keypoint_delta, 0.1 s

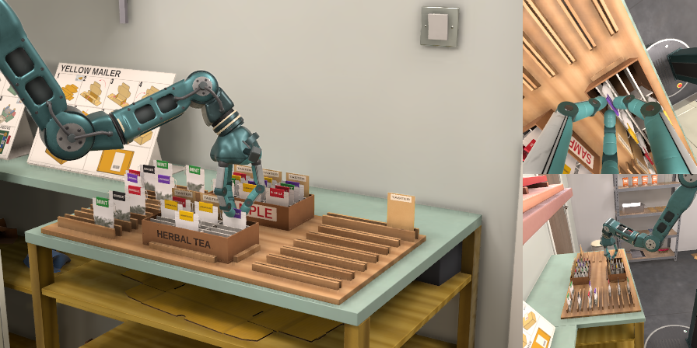R -56 520 1625, -2 99 -10, -100 -1 9, 13, tips 0 -15 153, 13 7 152, -13 7 153. Base. Camera 614, 0 27 96, 100 1 0

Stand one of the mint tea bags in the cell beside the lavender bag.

R499484502505500499496500500t500497500i502501500m498501500 B500500500
